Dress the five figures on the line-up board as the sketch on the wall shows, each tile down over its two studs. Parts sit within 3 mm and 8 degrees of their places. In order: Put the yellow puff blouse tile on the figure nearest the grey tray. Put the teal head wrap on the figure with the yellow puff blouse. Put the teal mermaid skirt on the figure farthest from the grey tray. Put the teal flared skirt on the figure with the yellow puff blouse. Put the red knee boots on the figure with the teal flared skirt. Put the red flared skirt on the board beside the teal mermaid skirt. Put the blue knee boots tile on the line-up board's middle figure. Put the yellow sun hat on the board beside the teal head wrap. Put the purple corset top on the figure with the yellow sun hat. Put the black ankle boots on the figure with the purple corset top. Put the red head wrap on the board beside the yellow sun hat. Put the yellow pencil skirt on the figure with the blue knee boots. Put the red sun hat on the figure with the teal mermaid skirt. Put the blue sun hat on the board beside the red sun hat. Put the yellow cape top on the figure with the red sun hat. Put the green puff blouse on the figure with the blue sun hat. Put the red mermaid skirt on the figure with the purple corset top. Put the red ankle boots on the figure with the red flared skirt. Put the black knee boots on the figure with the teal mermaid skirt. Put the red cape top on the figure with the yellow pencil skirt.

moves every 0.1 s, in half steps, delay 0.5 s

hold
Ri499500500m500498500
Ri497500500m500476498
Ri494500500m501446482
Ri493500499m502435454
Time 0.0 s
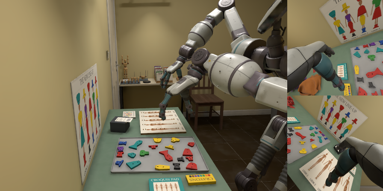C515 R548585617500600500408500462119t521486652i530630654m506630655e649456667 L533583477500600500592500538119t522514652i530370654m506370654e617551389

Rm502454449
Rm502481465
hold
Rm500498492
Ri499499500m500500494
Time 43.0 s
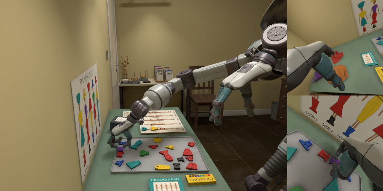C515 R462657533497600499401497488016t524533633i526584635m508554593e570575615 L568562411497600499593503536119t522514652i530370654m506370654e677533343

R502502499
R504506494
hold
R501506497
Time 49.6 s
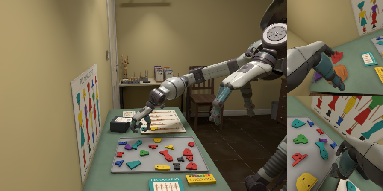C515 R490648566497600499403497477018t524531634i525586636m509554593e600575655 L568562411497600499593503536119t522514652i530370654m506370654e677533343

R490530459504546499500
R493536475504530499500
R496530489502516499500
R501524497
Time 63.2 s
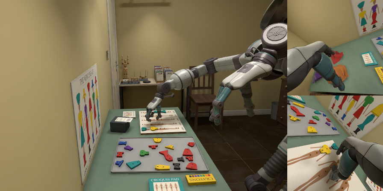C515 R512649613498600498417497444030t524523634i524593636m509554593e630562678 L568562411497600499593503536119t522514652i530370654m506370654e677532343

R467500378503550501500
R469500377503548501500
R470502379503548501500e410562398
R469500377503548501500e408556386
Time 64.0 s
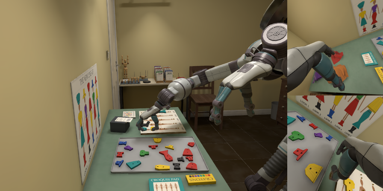C515 R501649568497600499400497503030t524523634i524593636m509554593e603585653 L568562411497600499593503536119t522514652i530370654m506370654e677532343

R469500377504548501500e433526337
R469500377503548501500e442516332
R471504377502546499500e451510326
R471504377502546499500e459502319
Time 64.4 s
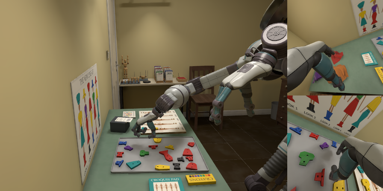C515 R496649547497600499405497531030t524523634i524593636m509554593e590593634 L568562411497600499593503536119t522514652i530370654m506370654e677533343

R472510387502544499500e470494326
R476520402503538501500e482490343
R484532431503528501500e494494383
R493536462502516499500
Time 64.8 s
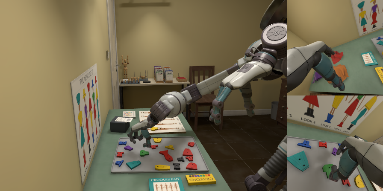C515 R489649520497600501423498564030t524523634i524593636m509554593e575599594 L568562411497600499593503536119t522514652i530370654m506370654e677532343

R498530488
R499518498
hold
R502504499
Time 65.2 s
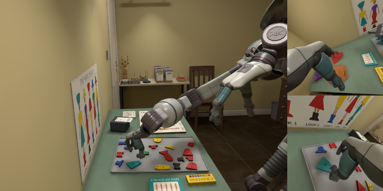C515 R483652499498600502444498583030t524523634i524593636m509554593e571597564 L567562410497600499593503536119t522514652i530370654m506370654e677532343

hold
hold
hold
hold
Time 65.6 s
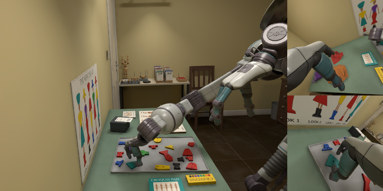C515 R483656496499600502448498585030t524523634i524593636m509554593e571598560 L568562411497600499593503536119t522514652i530370654m506370654e677533343

R501508497
R502514495
R502518495
R501516497
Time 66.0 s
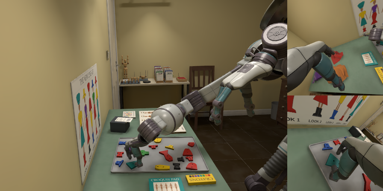C515 R483657496499600502448497585030t524523634i524593636m509554593e571598560 L568562411497600499593503536119t522514652i530370654m506370654e677533343

R500514500
R501512502t500501499i500498499
R500510500t500502500i500497500m500500499
R500510500t500504499i500495499m500500496
Rt501505499i501495499
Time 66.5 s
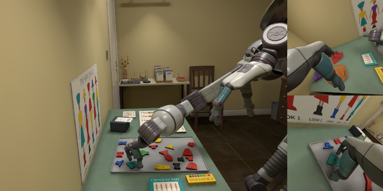C515 R483659495499600502448498585030t524523634i524593636m509554593e572599559 L568562411497600499593503536119t522514652i530370654m506370654e677533343

Rm500500496
Rt501505499i501496499m500500496
Rt501506499i501495499m500500496
Rm500500496
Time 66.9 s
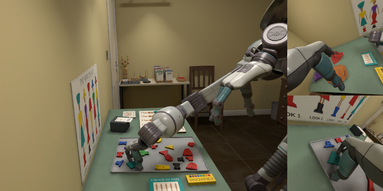C515 R483661495499600502448498585028t524524634i524591635m509554592e572600559 L568561411497600499593503536119t522514652i530370654m506370654e677532343

Rt500506499i500494499m500500496
Rm500500496
Ri501494499m500500496
Rm500501497
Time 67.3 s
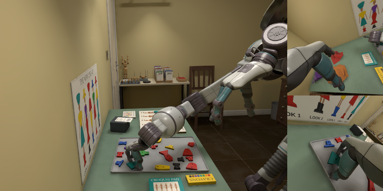C515 R483662495499600502448498585024t524527633i525589634m509554587e573600559 L568562411497600499593503536119t522514652i530370654m506370654e677532343

hold
R499500503
R499490503
R502472506501496502500
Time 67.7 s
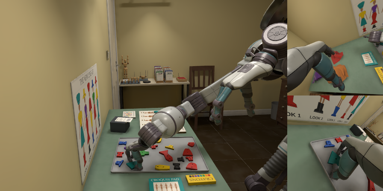C515 R483662495499600502448498585023t524528633i525589634m509554581e572600559 L568562411497600499593503536119t522514652i530370654m506370654e677533343

R507454513501490502500
R514450533500476500500e492492579
R523456560499460498500e498494626
R533468580499446498500e510498660
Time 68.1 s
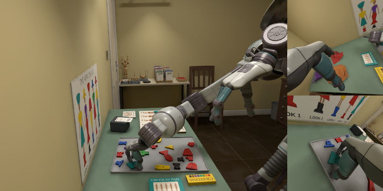C515 R483661495499600502448498585023t524528633i525589635m509555579e572600559 L568562411497600499593503536119t522514652i530370654m506370654e677533343

R541482590499440498500e525498672
R543492591499438498500e535492670
R543496591499436498500e547486666
R542500589499436498500e553480660
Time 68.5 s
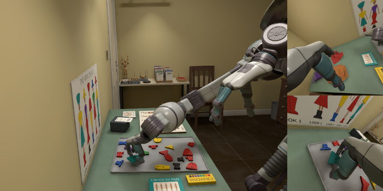C515 R486652501497600502435497576023t524528633i525589635m509555579e571599574 L568562410497600499593503536119t522514652i530370654m506370654e677532343

R541500590499436498500e561470652
R541504591499438496500e567464646
R539502592497438497500e571456638
R541504591497436497500e574450631
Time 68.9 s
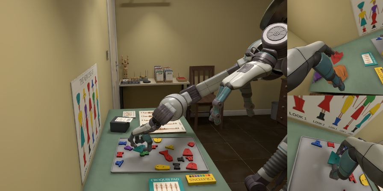C515 R492649516496600502412496548023t524528633i525589635m509555579e575598599 L568562411497600499593503536119t522514652i530370654m506370654e677532343

R539500590497436499500e575442620
R539498590497436499500e574436607
R541502591497436497500e570434596
R539500590497438497500e563432581
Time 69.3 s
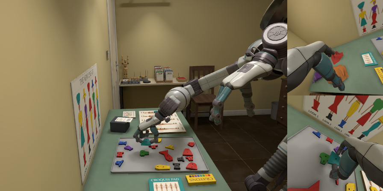C515 R500649534496600502400496507023t524528633i525589635m509555579e586593629 L568561411497600499593503536119t522514652i530370654m506370654e677532343

R535500585497442497500e551430567
R531498580497446497500e540432552
R530500577497448497500e536444542
R531500574497450499500
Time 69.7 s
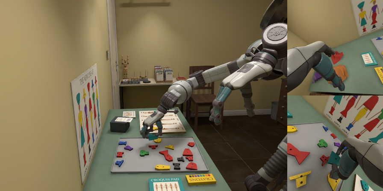C515 R508649551496600500407496463023t524528633i525589635m509555579e600582652 L568562411497600499593503536119t522514652i530370654m506370654e677532343

R531500574497450499500
R531500574499448498500
R530500577499446496500
R533500582499442496500
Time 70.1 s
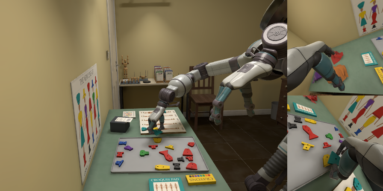C515 R516649569497600498432497427023t524528633i525589635m509555579e613566668 L568562411497600499593503536119t522514652i530370654m506370654e677533343

R535504581497442499500
R531510574499446498500
R525520559499458498500e497504497
R513524536501474497500
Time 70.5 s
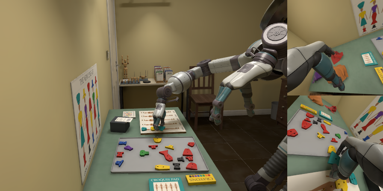C515 R522649582497600497457497410023t524528633i525589635m509555579e618564672 L568561411497600499593503536119t522514652i530370654m506370654e677533343

R506526517501488497500
R501520504
R501510502
hold
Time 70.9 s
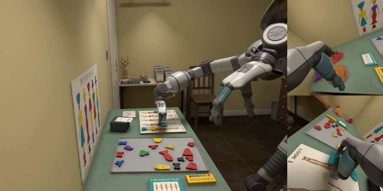C515 R529651598499600496496496400023t524528633i525589635m509555579e622565673 L568561411497600499593503536119t522514652i530370654m506370654e677532343

hold
hold
hold
R500504500
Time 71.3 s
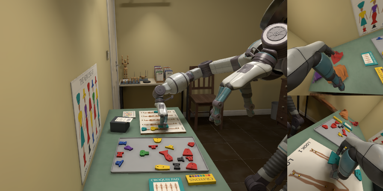C515 R530655600500600496501496400023t524528633i525589635m509555579e622566673 L567562411497600499593503536119t522514652i530370654m506370654e677532343

R503506501500502500500
R503508501
R503508501500502500500
R500510500
R500512500
R499512498
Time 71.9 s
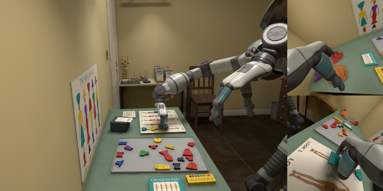C515 R530655600500600496501496400023t524528633i525589635m509555579e622566673 L568562411497600499593503536119t522514652i530370654m506370654e677532343

R500512500
R501510502
hold
hold
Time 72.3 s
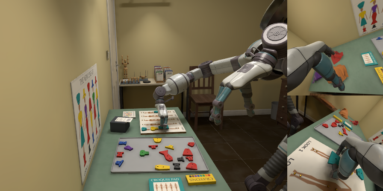C515 R530657601500600496500496400023t524528633i525589635m509555579e622566673 L568562411497600499593503536119t522514652i530370654m506370654e677532343

Rt501504499i501495499
Rt500501500i500498500
Rt500499500i500501500
hold
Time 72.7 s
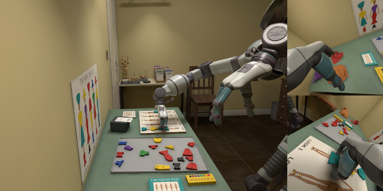C515 R530659600500600496500496400023t524528633i525589635m509555579e621568672 L568562411497600499593503536119t522514652i530370654m506370654e677532343

Rt500499500i500501500
Rt500498500i500501500
Rt500497500i500502500
Rt500497500i499503500
R500498500t500497500
R500488500
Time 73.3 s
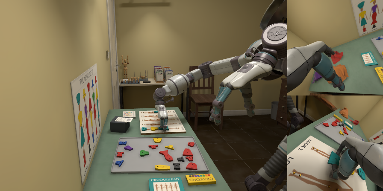C515 R530659601500600496500496400026t524527633i525590635m509555579e622568672 L568562411497600499593503536119t522514652i530370654m506370654e677532343

R497476497m500500501
R490462489t500501500i500499500m500499506
R480456475499500503500m500500507
R460462453499502504500m500500507e464496483
R441476430500502506500m500500507e444502469
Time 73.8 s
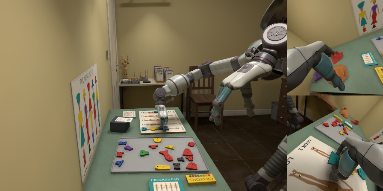C515 R530659601500600497500497400030t524523633i524593635m509555579e622568672 L568562411497600499593503536119t522514652i530370654m506370654e677532343

R427490414500502506500m500499506e431510457
R423496411501502508500
R423500409501502508500
R423500411501502508500m500500501
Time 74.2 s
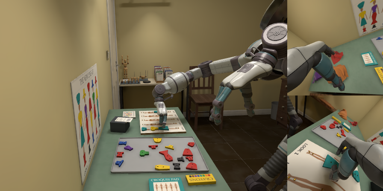C515 R528651597499600496500496400029t524524633i524592635m509555585e621566672 L568561411497600499593503536119t522514652i530370654m506370654e677532343

R423500409500502511500e431516438
R423498409500504511500e432510435
R425500408501504510500
R423500409501502508500
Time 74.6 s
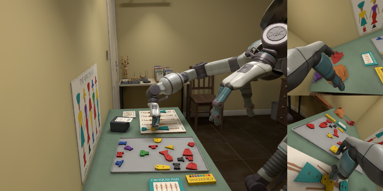C515 R513649581495600496499496400028t524524633i524592635m509554592e608568664 L567562410497600499593503536119t522514652i530370654m506370654e677533343

R423502409501502510500
R423500411500502511500e439508420
R425500410500504511500e443504416
R423500411500504511500e444504409
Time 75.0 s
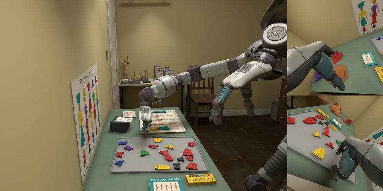C515 R496649560489599497497496400028t524524633i524592635m509554593e591572648 L568561411497600499593503536119t522514652i530370654m506370654e677532343

R423502409501502510500e448506402
R424506412501502510500e450506397
R434516422501502508500e459510404
R446524439501502508500e472514416
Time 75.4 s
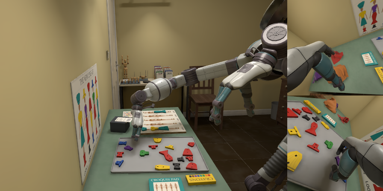C515 R481649542483599497495496400028t524524633i524592635m509554593e578574631 L568562411497600499593503536119t522514652i530370654m506370654e677533343

R468534463e485518441
R484530485
R497524499
R501514502
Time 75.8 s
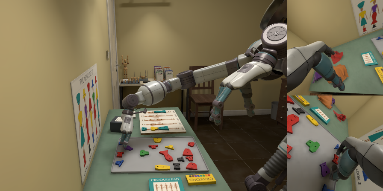C515 R468650526479598497495496400028t524524633i524592635m509554593e570575616 L568562411497600499593503536119t522514652i530370654m506370654e677532343

hold
R500502500
hold
hold
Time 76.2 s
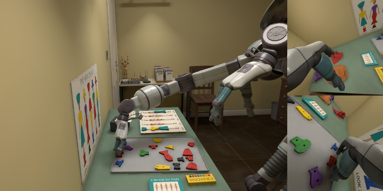C515 R462656519477597498494496400028t524524633i524592635m509554593e566578602 L568562411497600499593503536119t522514652i530370654m506370654e677533343

hold
R501508502
R503514501500498500500
R503518501
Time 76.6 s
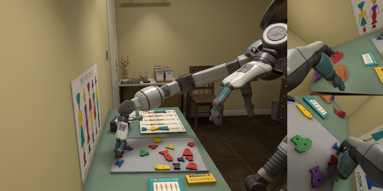C515 R462657519476597498494496400028t524524633i524592635m509554593e566579602 L568562411497600499593503536119t522514652i530370654m506370654e677533343

R500514500
R500514500
R500514500t500501500i500499500
R500512500t500502500i500498499m500500499
R500508500t500501500i500499500m499500500
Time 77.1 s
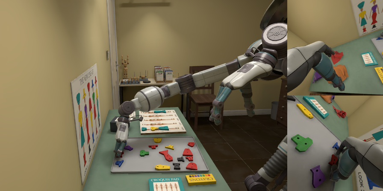C515 R462659520476597498495496400028t524524633i524592635m509554593e567580601 L568562411497600499593503536119t522514652i530370654m506370654e677533343

R500508500t500500501
Ri500500501m500500501
Rt500503501i500498501
Rt500505501i500496501
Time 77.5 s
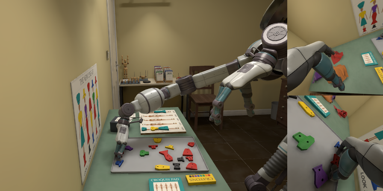C515 R462661520476597498495496400028t524524633i524592635m509554593e567581600 L568562411497600499593503536119t522514652i530370654m506370654e677533343

hold
Rt501499500i500500501
Rt501500499i500498499m500500499
Rt501503499i501496499m500500496
Rt501505499i501494499
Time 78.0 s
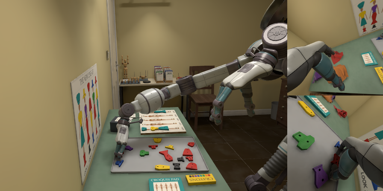C515 R462661519476597497495496400025t524527633i525591635m509554593e567581600 L568562411497600499593503536119t522514652i530370654m506370654e677533343

Rm500500496
Rt501506499i501494499m500500496
Rm500500496
Rm500500496
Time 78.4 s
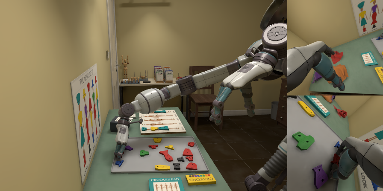C515 R462661519476597497495496400023t524528633i525590634m509554593e567581600 L568562411497600499593503536119t522514652i530370654m506370654e677533343

hold
Rm500500496
R503506501
R503496501m500500496
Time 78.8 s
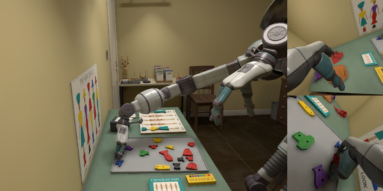C515 R462661519476597497495496400022t524529633i525588634m509554587e567581600 L568562411497600499593503536119t522514652i530370654m506370654e677533343

R503482501
R510462509500504500500t500504499i500495499m500501498
R522448520500512500500t500502500i500497500m500502499e509464567
R546450545500524500500i500498500m500501501
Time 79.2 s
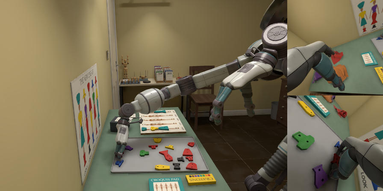C515 R462661519476597497495496400022t524529633i525589634m509554582e567581600 L568562411497600499593503536119t522514652i530370654m506370654e677533343

R570460564500532500500i501497499m500500502
R588480579500538500500t500503499i501496499
R592490580498542501500t500504499m500500499
R594498579497542499500t500505498i500495498
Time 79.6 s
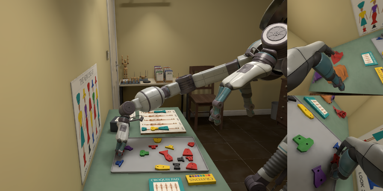C515 R463656521476597498493496400022t524529633i525588635m509555579e567580603 L567562410497600499593503536119t522514652i530370654m506370654e677533343

R592498580497542499500t500506498i500494498
R592502580499544498500i501494498e577492591
R590502580499544498500
R590500580499544498500
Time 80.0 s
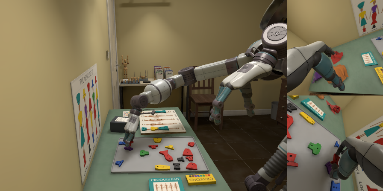C515 R477649533475597504470497405023t524528633i525588635m509555580e575571627 L568561411497600499593503536119t522514652i530370654m506370654e677533343

R588502581499544498500t501506499
R588502581502544499500
R588502581502542499500
R590500580502542499500e581492554
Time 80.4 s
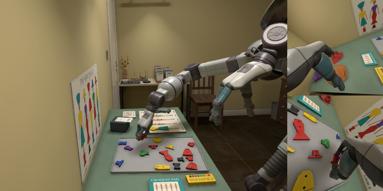C515 R497649552478597511441496420022t524529633i525588635m509555579e594567653 L568561411497600499593503536119t522514652i530370654m506370654e677532343

R590500580502544499500e577486549
R588500581502544499500
R588504581501544497500
R588502581501542497500
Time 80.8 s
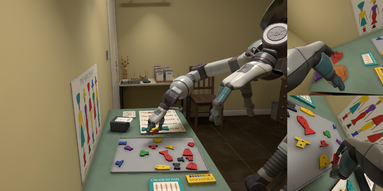C515 R516649568482597517419496441022t524529633i525588635m509555579e612570666 L568562411497600499593503536119t522514652i530370654m506370654e677532343

R588504581501542497500
R579506574502538499500
R566512561502534499500
R542520540501522497500
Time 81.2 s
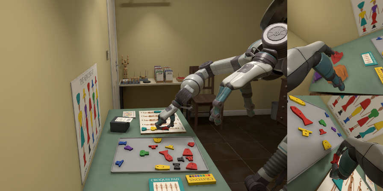C515 R531649583487597520407495464022t524529633i525588635m509555579e624568673 L568562411497600499593503536119t522514652i530370654m506370654e677532343

R523526522501512497500
R507524508t500505499
R501514502t500503499i500497499
Rm500500501
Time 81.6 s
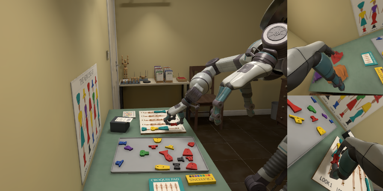C515 R548649598493597523401495490022t524529633i525588635m509555579e639563681 L568562411497600499593503536119t522514652i530370654m506370654e677532343

R500500500m500500502
Rm500500503
hold
hold
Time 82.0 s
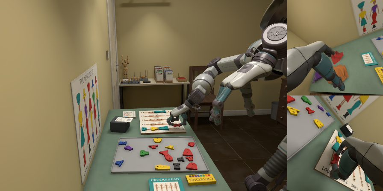C515 R553654602496597523400496498022t524529633i525588635m509555579e643563682 L567562411497600499593503536119t522514652i530370654m506370654e677533343

R501502496500498500500
R504502492e494494500
R504504494e494494500
R501504497e496498499
R500508500e500504500
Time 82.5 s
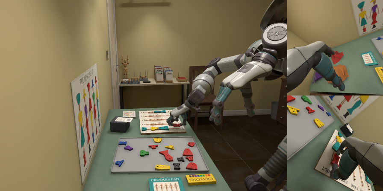C515 R553654602496597524400496498023t524529633i525588635m509555582e643563682 L568562411497600499593503536119t522514652i530370654m506370654e677533343

R500508500
R500510500
R500512500
R500512500
